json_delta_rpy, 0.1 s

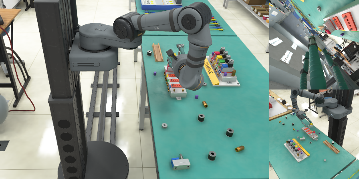R 440 47 158, 1 99 -16, -1 -16 -99, 67. Base. Camera 165 -1079 759, 5 81 -58, 100 -5 3

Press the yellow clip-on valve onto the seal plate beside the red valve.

{"arm": {"position": {"x": -0.1, "y": -0.1, "z": -14.4}, "grip": 0.49}}
